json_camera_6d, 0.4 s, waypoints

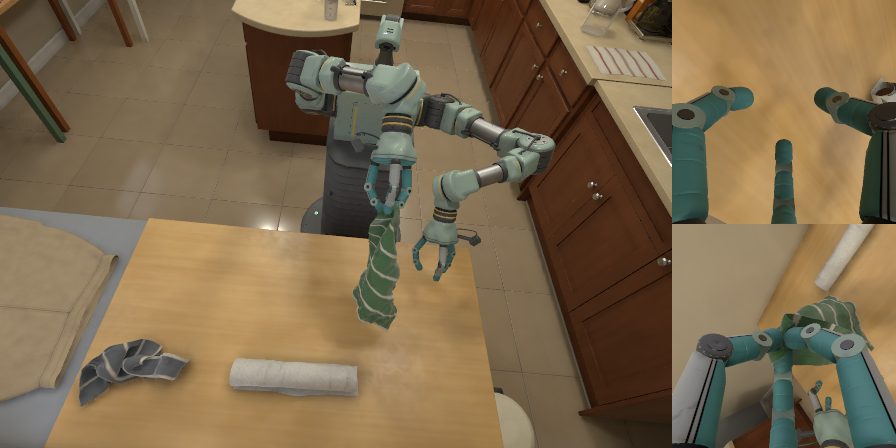R 104 -32 727, -10 99 8, 0 -8 100, 2, tips 0 -9 143, 8 3 142, -9 4 143. L 273 129 1007, -10 94 32, -2 32 -95, 60, tips 0 38 146, 33 -19 147, -33 -19 147. Base. Camera 1848, 7 -57 -82
{"right": {"position": [0.104, -0.032, 0.727], "rotation": [-0.995, -0.102, -0.013, -0.004, -0.084, 0.996], "gripper": 0.002, "thumb": [0.000, -0.009, 0.143], "index": [0.008, 0.003, 0.142], "middle": [-0.009, 0.004, 0.143]}, "left": {"position": [0.273, 0.129, 1.007], "rotation": [0.995, 0.101, 0.019, -0.015, 0.324, -0.946], "gripper": 0.060, "thumb": [0.000, 0.038, 0.146], "index": [0.033, -0.019, 0.147], "middle": [-0.033, -0.019, 0.147]}, "base": [0.000, 0.000, 0.000]}

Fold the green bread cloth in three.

{"right": {"position": [0.101, -0.036, 0.727], "rotation": [-0.995, -0.103, -0.013, -0.005, -0.084, 0.996], "gripper": 0.011, "thumb": [0.000, 0.007, 0.132], "index": [-0.014, -0.008, 0.126], "middle": [0.015, -0.009, 0.125]}, "left": {"position": [0.271, 0.124, 1.006], "rotation": [0.995, 0.100, 0.016, -0.017, 0.320, -0.947], "gripper": 0.060, "thumb": [0.000, 0.038, 0.146], "index": [0.033, -0.019, 0.147], "middle": [-0.034, -0.020, 0.147]}, "base": [0.000, 0.000, 0.000]}
